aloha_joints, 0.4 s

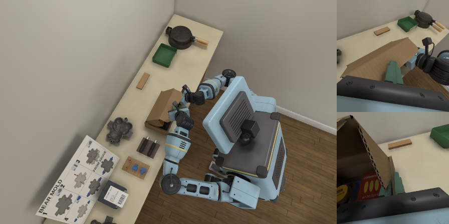R joints 94 47 -64 124 -158 82 67, 604 -204 73, 85 -1 -52, 0 -100 1, 10. L joints 130 22 -76 107 -109 65 41, 542 -66 208, 50 -57 -65, -76 -65 0, 0. Torso joints 323. Base. Camera 387 495 1399, 13 -40 -91, -92 -40 4
[2.272, 0.380, -1.331, 1.860, -1.906, 1.129, 0.714, 0.00, 1.649, 0.818, -1.108, 2.163, -2.752, 1.438, 1.175, 0.09, 0.323, 0.000, 0.000, 0.000]

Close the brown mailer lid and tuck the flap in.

[2.208, 0.363, -1.425, 1.953, -2.243, 1.158, 1.057, 0.00, 1.643, 0.819, -1.104, 2.164, -2.752, 1.432, 1.189, 0.00, 0.324, 0.000, 0.000, 0.000]
